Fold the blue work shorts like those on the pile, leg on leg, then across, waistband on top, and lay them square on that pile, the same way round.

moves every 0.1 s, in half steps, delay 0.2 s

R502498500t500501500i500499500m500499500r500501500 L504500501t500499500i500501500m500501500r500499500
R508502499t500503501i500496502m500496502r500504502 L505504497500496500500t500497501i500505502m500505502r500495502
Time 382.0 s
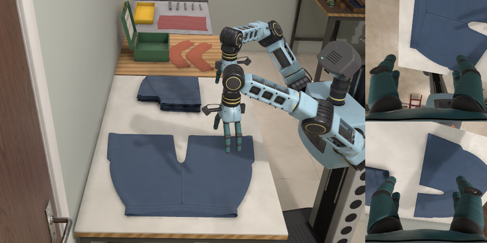C534 R552714621500600500522500403112t519434631i519566631m481566631r481434631e601677677 L544708529500600500478500597112t519566631i519434631m481434631r481566631e615683526

R516508501500498500500t500507502i500489503m500489503r500511503 L505514495500490500500t500493502i500511503m500511503r500488503
R524516502500496500500t500503501i500494502m500494502r500506502e499510518 L508522491500482500500t500496501i500506502m500506502r500494502
R528520503500496500500t500510502i500483503m500483503r500517503e500512522 L508528489500478500500t500490502i500516503m500516503r500484503e514496466
R532522504500494500500t500499499i500502499m500502499r500498499e497516526 L510532490500474500500t500499500i500501500m500501500r500499500e514502458
R534524504500494500500t500509502i500487502m500487502r500513502e495522530 L508536487500472500500t500489502i500516502m500516502r500484502e512506455
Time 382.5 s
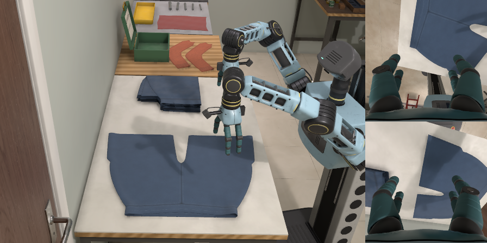C534 R555716621500600500524500403099t519441633i519556634m481556634r481444634e601678680 L545711528500600500470500595099t519559633i519444634m481444634r481556634e617682523

R538526503500494500500t500498498i500506497m500506497r500494497e495522530 L509538485500470500500t500503499i500494498m500494498r500506498e512508455
R540528505500494500500t500507501i500491501m500491501r500509501 L509540485500468500500t500492501i500511501m500511501r500489501e510510457
R544530506500492500500t500498497i500507496m500507496r500493496 L509542485500466500500t500504497i500492496m500492496r500508496e509514459
R546532506500492498500t500504500i500494500m500494500r500506500 L511546484500464500500t500496500i500506500m500506500r500493500e510516457
R546534504500492498500t500514501i500479500m500479500r500521500 L511548482500462500500t500486500i500521499m500521499r500479499e511516459
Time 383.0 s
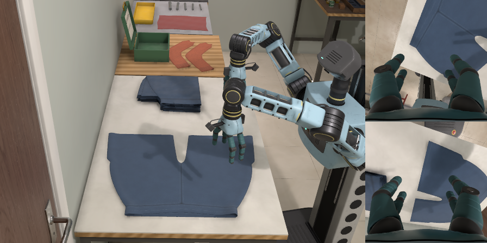C534 R563722622499600500529500404090t519446632i519552633m481552633r481448633e601682687 L546720525500600500447501585088t519554633i519450634m481450634r481550634e620683514

R546534504500492498500t500503500i500498500m500498500r500502500 L511548482500462502500t500498500i500501500m500501500r500499500
R548534507500492500500t500508499i500490499m500490499r500510499e501522527 L511550482500460500500t500492500i500511499m500511499r500490499
R550534507500492500500t500493498i500511497m500511497r500489497 L509550481500460500500t500507498i500487497m500487497r500513497e508518467
R550536507500492500500t500497499i500505498m500505498r500495498 L509550483502460500500t500504499i500493498m500493498r500507498e504524464
R550536507500492498500t500496499i500508498m500508498r500492498 L509552481502460500500t500506498i500490497m500490497r500510497e505528460
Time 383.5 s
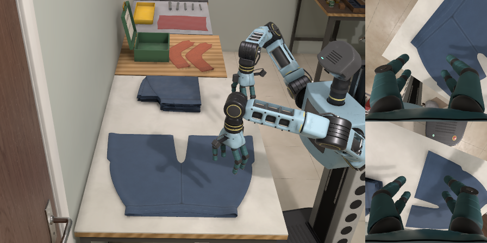C534 R572729623499600500534500406072t519454632i519542633m481542633r481458633e603686693 L548730521500600499427501568070t519546633i519460634m481460634r481540633e622686506

R550536505500492498500 L511552482500460500500t500500499i500500499m500500499r500500499e506526465
R550536505500492498500i500501499m500501499r500498499e496526522 L511550482500460500500t500494500i500510500m500510500r500490500e506524469
R548536507500492498500t500502500i500497500m500497500r500503500e493530519 L511550484500460500500t500497500i500504500m500504500r500495500e505522474
R546534506500492498500t500508500i500488500m500488500r500512500 L509548483500462500500t500491500i500514499m500514499r500486499e505522474
R546534506500492500500t500504500i500494500m500494500r500506500 L509548483500462500500t500500499i500496499m500496499r500504499e504522476
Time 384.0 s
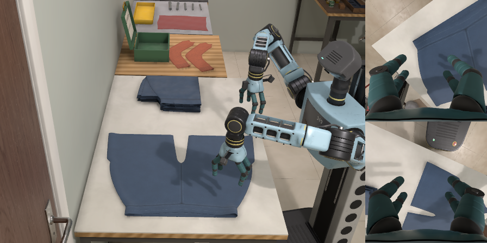C534 R583738625500600500540500408080t519451631i519547631m481547631r481452631e604690698 L550742517500600500409500541073t519546632i519458632m481458632r481542632e624691498

R546532506500492500500t500511500i500483499m500483499r500517499 L509546483500464500500t500499500i500496500m500496500r500504500e504522476
R544530506500494500500t500500499i500503500m500503500r500497500 L509542483500466500500i500494500m500494500e504522480
R540528505500494498500t500500499i500503500m500503500r500497500 L509540485500468500500t500499500i500499500m500499500r500501500
R536526504500494498500t500498500 L508538487500470500500t500498500i500505500m500505500r500495500
R534524504500494498500t500501501i500501500m500501500r500499500 L508536489500472500500t500493499i500513499m500513499r500487499e501522482
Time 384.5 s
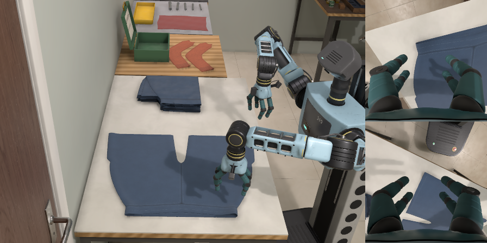C534 R591744626499600500544500410067t519458631i519540631m481540631r481460631e605693701 L551751514500600500402500519072t519544631i519456631m481456631r481543631e625695493

R532522504500494500500 L508532489500474500500t500496500i500505500m500505500r500495500e501524482
R530520503t500501500 L506528489500478500500t500488499i500515498m500515498r500485498
R522516504500496500500 L505520493500484500500t500502500i500495500m500495500r500506500
L505512497500490500500t500504500
hold
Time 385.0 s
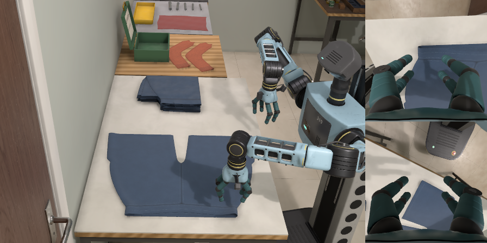C534 R598749627499600500548500412067t519459631i519541631m481541631r481458631e605695702 L552758512500600500400500500055t519537631i519466631m481466631r481534631e626699490

hold
hold
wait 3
R504498501 L502496500
hold
hold
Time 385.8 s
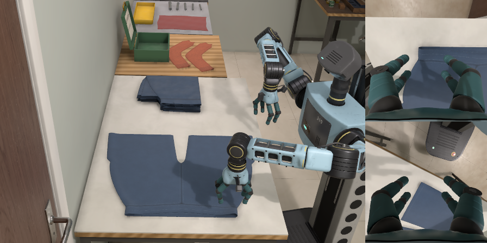C534 R598749627500600500548500412067t519459631i519541631m481541631r481458631e605695703 L552758512500600500400500499065t519541631i519460631m481460631r481541631e626699490

hold
R502500498
R498504498500494500500 L504502501
R495510495500486500500 L504506501
R491514492500478500500 L504510501
R489518492500474500500 L504512503
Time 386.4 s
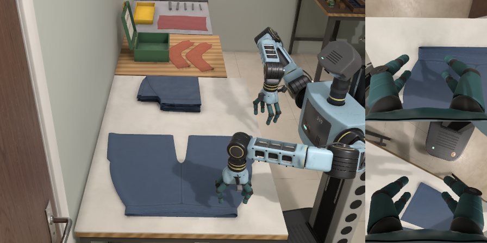C534 R598750626500600500551500414067t519459631i519541631m481541631r481458631e605695702 L553758512500600500400500499065t519541631i519460631m481460631r481541631e626699490

R488520490500472500500 L504512503
R486524489500468500500 L504514503
R484526489500466500500 L504514503
R484528489500464502500 L506516503
R482528487500462502500 L506516503
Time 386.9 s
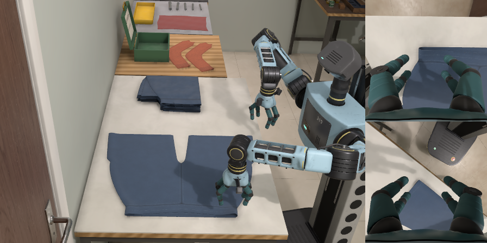C534 R594755624500600500568500427067t519459631i519541631m481541631r481458631e601696700 L553761512500600500400500499065t519541631i519460631m481460631r481541631e626700489

R482528487498460502500 L506518503
R482528487498458500500 L506518503
R480530486500458500500e479504484 L506518503
R480530486500460500500e479502480 L506518503
R482530485500460502500 L504518503
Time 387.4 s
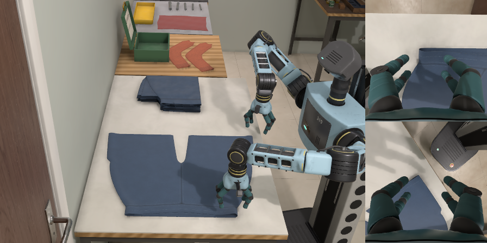C534 R590761621501600500586500450067t519459631i519541631m481541631r481458631e596697697 L554765513500600500400500499065t519541631i519460631m481460631r481541631e626701489

R482528487500460502500 L504516503
R482528487500462502500 L503516505
R484526489500464502500 L506516503
R484524489498466500500 L506516503
R486522489498468500500 L506514503e497516493
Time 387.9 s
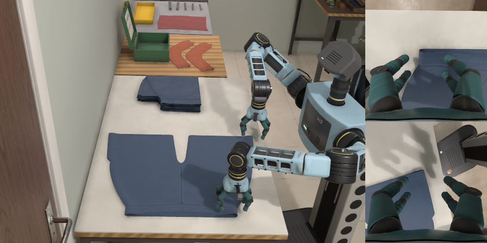C534 R585768618500600501598500479067t519459631i519541631m481541631r481458631e591699693 L554770513500600500400500499065t519541631i519460631m481460631r481541631e626702488

R488520490500470500500 L504512503e497518493
R489520492500472502500 L504510503e497518493
R491516492500478502500 L504510501
R495510495498486502500
hold
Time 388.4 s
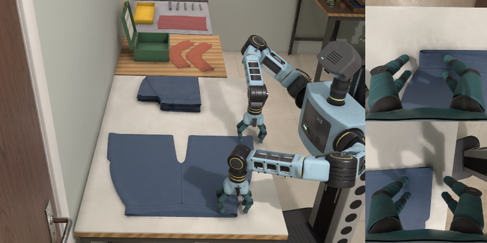C534 R582772616500600500600500499067t519459631i519541631m481541631r481458631e588700690 L555772514500600500400500499065t519541631i519460631m481460631r481541631e626705487

R500500500500498500500
hold
hold
R502500500
R502502500 L502500502
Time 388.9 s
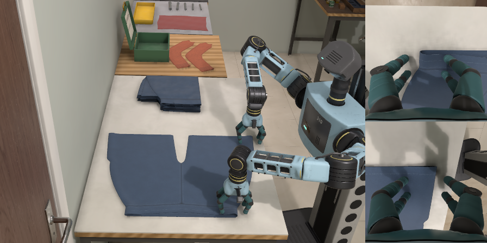C534 R582772616500600500600500501067t519459631i519541631m481541631r481458631e588701690 L555773514500600500400500499065t519541631i519460631m481460631r481541631e626705487

R502504502 L501502504
R502506502 L501506504
R502508502 L501508504
R502510502 L501510504
R502508502 L501510504
R502506502 L501506504
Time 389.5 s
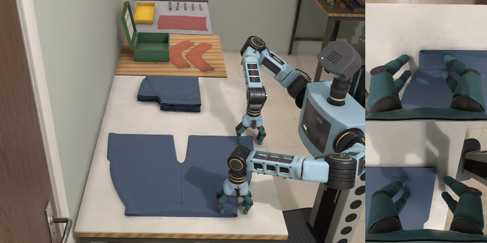C534 R582774616500600500600500501067t519459631i519541631m481541631r481458631e588701690 L555774514500600500400500499065t519541631i519460631m481460631r481541631e625706487

R502504502
Rr500501500
Rt500501500
hold
hold
R500502502t500504500i500494500m500494500r500506500 L498502502t500496500i500505500m500505500r500495500
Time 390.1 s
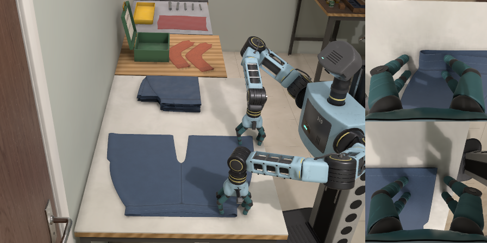C534 R582774616499600500600501501066t519459631i519541631m481541631r481458631e588702690 L555774514500600500400500498065t519541631i519460631m481460631r481541631e625706487

R498502502t500513499i500481498m500481498r500520498 L496502501t500489500i500516499m500516499r500484499
R496502501t500525495i500464491m500464491r500537491 L496502501t500479497i500530494m500530494r500469494
R496502501t500533490i500455481m500455481r500547481 L496502501t500471492i500540485m500540485r500459485
R496502501t500525492i500469486m500469486r500534486 Lt500477494i500529489m500529489r500470489
R496500501t500512498i500487495m500487495r500514495 L496500499t500488497i500513495m500513495r500487495
R496498501t500499502i500503503m500499501r500502501 L496500499t500501502i500497503m500500501r500499501
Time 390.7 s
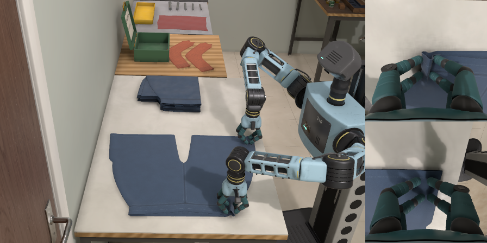C534 R581775616500600500600500501000t519490624i519501620m481505623r481494623e587702690 L553775515500600500400500499001t519513625i519496622m481493624r481508624e624706488

R496498501t500491505i500515508m500510506r500490506 L496500501t500508504i500486506m500489505r500510505
R494498499t500481505i500526509m500522507r500478507 L494500501t500516504i500477507m500479506r500520506
R494500499t500487504i500520507m500517506r500482506 L494500501t500513503i500480506m500482505
R494500499t500489502i500514503m500514503r500485503 L494502501t500511502i500488503m500489503r500513503
R494502501t500495501i500506501m500507501r500492501 L494502501t500504502i500498501m500498501r500505502
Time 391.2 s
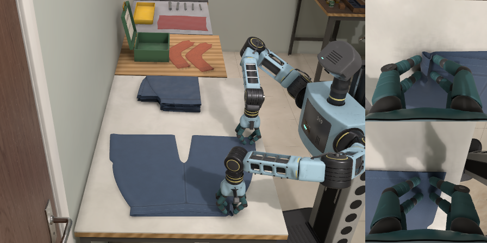C534 R580774616500600500600500501027t519477630i519521630m481520630r481480630e587702690 L552774515500600500400500499031t519525630i519477630m481477630r481523630e623706488

R494504501t500496501i500504501m500505501r500493501 L494504501t500498501i500505500m500505500r500496500
R494504501t500499501i500501501m500501501r500497501 L494504499t500489498i500517496m500516496r500484496
R494504501t500508498i500487497m500486497r500512497 L494504499t500480493i500530488m500530488r500470488
R494504501t500518494i500472489m500471489r500527490 L494504499t500474489i500536480m500537480r500463480
R494504501t500528488i500459478m500459477r500540478 Lt500483493i500523488m500524488r500476488
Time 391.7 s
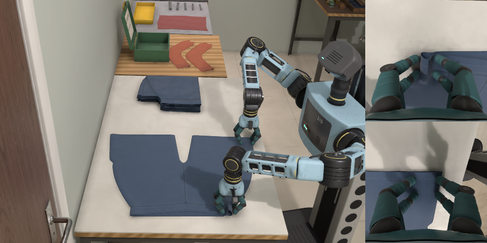C534 R578775616500600500600500501026t519478630i519520630m481520630r481481629e587702690 L550775515500600500400500499002t519512627i519494625m481492626r481508626e622707489

R496500501t500523490i500468481m500468480r500533481 L496498501t500492499i500510497m500513495r500486495
Rt500513496i500483492m500480490r500521490 Lt500496501i500504500m500507499r500492499
Rt500507499i500491497m500488495r500513495 Lt500499501i500501501m500504500r500496500
R500500500t500503500i500496500m500493498r500507498 Li500500501m500503500r500498500
Rt500501501i500498501m500495500r500504500 Lt500500501i500499502m500501501r500500501
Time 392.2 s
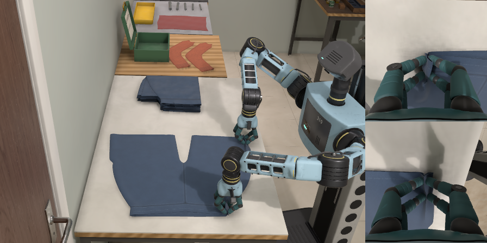C534 R577775616500600500600500501002t518489628i519507627m481509628r481492627e587702690 L550774515500600500400500499002t519511629i519493627m481491628r481508628e621707490

Rt500500501i500501501m500498500r500502500 Lt500501501i500497502m500500501r500501501
Rt500499502i500502502m500499501r500500501 Lt500502501i500497502m500499501r500502501
Rm500500501r500500501 Lt500502501m500499501r500502501
Rt500498501i500502501m500501501r500499501 Li500498501m500498501
Ri500502501 Lt500502501i500498501r500502501
Rt500506498i500491497m500490496r500510497 Lt500495499i500508497m500509497r500492497
Rt500516492i500476487m500475486r500524487 Lt500485493i500524487m500524487r500477487
Rt500525485i500465474m500464473r500535473 Lt500476486i500536474m500536474r500465475
Rt500526484i500464471m500462470r500537470 Lt500475484i500536471m500537470r500463471
R502498500 L502500500
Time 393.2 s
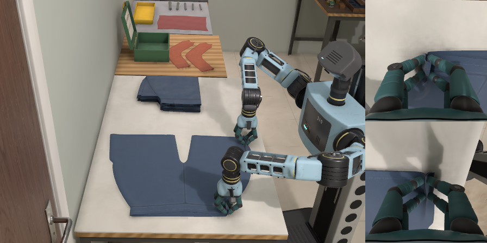C534 R577775616500600500600500501000t518490629i519507628m481508629r481493629e587702690 L550774515500600500400500499000t519509629i519493629m481492629r481507628e621707490

R504492501 L504496501
R506484501 L508490499
R508480501 L510486500
R508476501 L512484500
R508474501e508486501 L512482500
R510474500 L514482501
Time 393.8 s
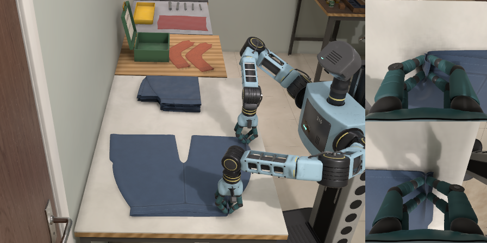C534 R578772616500600500600500501000t518490629i519507628m481508629r481493629e588702691 L551773515500600500400500499000t519509629i519493629m481492629r481507628e622706489

R512472500 L516482501
R514472501 L518482501
R516470501 L520480500
R518470501 L524480500
R522468500 L528480501
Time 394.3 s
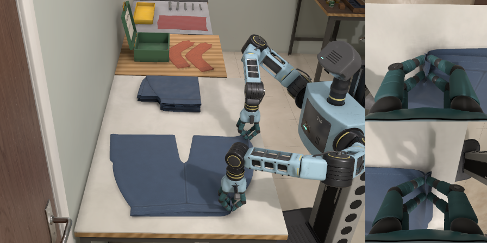C534 R580766616500600500600500501000t518490629i519507628m481508629r481493629e590699691 L553770515500600500400500499000t519509629i519494629m481492629r481507628e625704488

R524468500 L530482501
R526468501 L533482500
R526468501 L533482500
R528468501 L535482500
R528470501 L534484502
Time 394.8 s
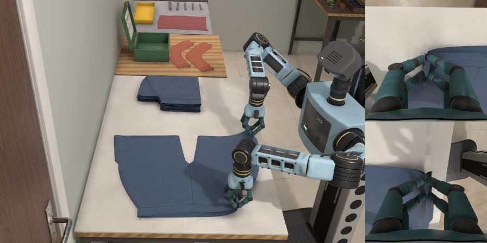C534 R585759616500600500600500501000t518490629i519507628m481508629r481493629e592697692 L560765515500600500400500499000t519509629i519494629m481492629r481507628e630703485

R528472503 L534484502
R524472500 L532484502e519492493
R522470502 L526482501
R516468501 L522482500
R510464502 L516480499
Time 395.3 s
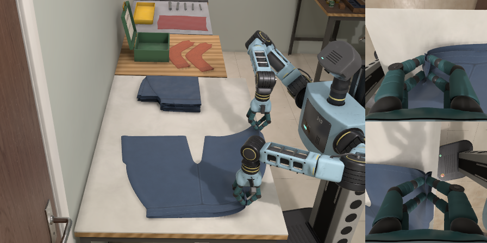C534 R590753616500600500600500501000t518490629i519507628m481508629r481493629e594695693 L566762515500600500400500499000t519509629i519494629m481492629r481507628e635702482

R502458500e511484498 L510476500
R494452501 L502472500
R488446500 L494468501
R480440500 L487466502
R474438499 L482464501
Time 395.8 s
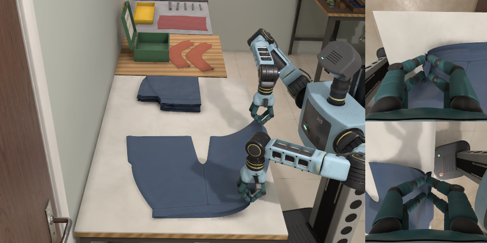C534 R590745616500600500600500501000t518490629i519507628m481508629r481493629e596692692 L568758515500600500400500499000t519509629i519494629m481492629r481507628e637700482

R467436500 L478464500
R463438501 L478464500
R461442501 L476466500
R461446501 L477468502
R459450501 L477470502
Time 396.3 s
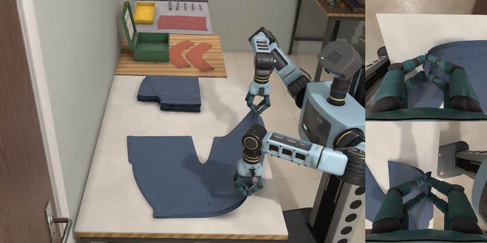C534 R583731616500600500600500501000t518490629i519507628m481508629r481493629e596690690 L563750515500600500400500499000t519509629i519494629m481492629r481507628e633698485

R457454500 L477472502
R455458500e498486479 L476474500
R453462500 L476478500
R453466500 L476480500
R453468500 L476482500
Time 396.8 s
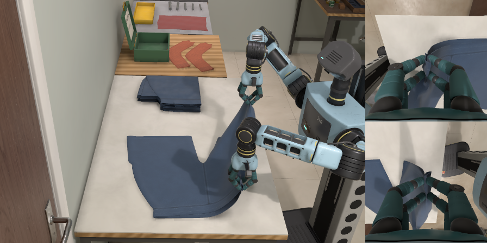C534 R573721616501600500600499501000t518490629i519507628m481508629r481493629e595687686 L557744515501600500400501499000t519509629i519494629m481492629r481507628e629696489

R453472500i500465472 L475484502
R453474502 L473484501
R455476500 L475486502
R457478500 L476486500
R459480501 L478488500
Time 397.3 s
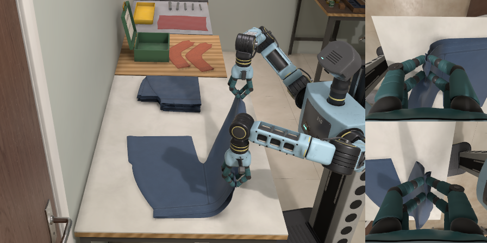C534 R563716616501600500600499501000t518490629i519507628m481508629r481493629e593686681 L552741515501600500400501499000t519509629i519494629m481492629r481507628e624696493

R463482501 L480488500
R465484502 L482490501
R473486501 L486492501
hold
hold
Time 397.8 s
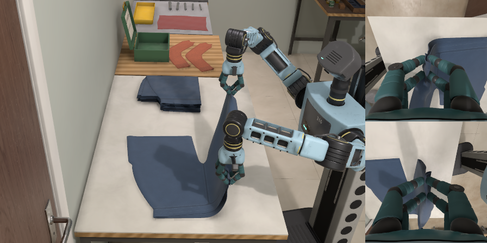C534 R554712616501600500600499501000t518490629i519506628m481508629r481493629e591685676 L547739515501600500400501499000t519509629i519494629m481492629r481507628e620696497

R502498500
L502498500
hold
hold
hold
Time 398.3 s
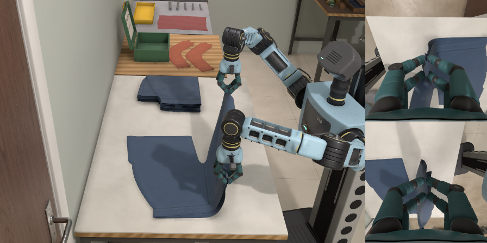C534 R553711616500600500600500501000t518490629i519506628m481508629r481493629e591685676 L546739515500600500400500499000t519509629i519494629m481492629r481507628e620696498

hold
hold
hold
hold
hold
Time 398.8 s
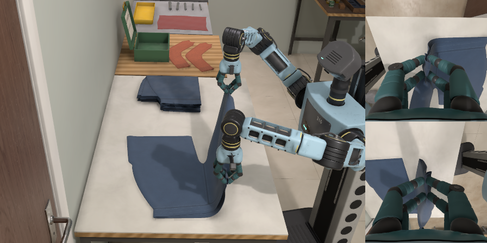C534 R553711616500600500600500501000t518490629i519506628m481508629r481493629e591685676 L546739515500600500400500499000t519509629i519493629m481492629r481507628e620696498

hold
hold
hold
hold
R502500500 Le499494504
Re500490502 L502500498e500488502
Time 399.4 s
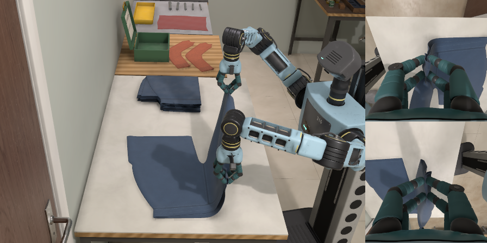C534 R553711616500600500600500501000t518490629i519506628m481508629r481493629e591685676 L546739515500600500400500499000t519509629i519493629m481492629r481507628e620696498

Re499484506 Le498484498
Re496478509 L502500500e499480494
Re494476513 Le497476491
Re493472515 Le497470491
Re493468515 Le498468489
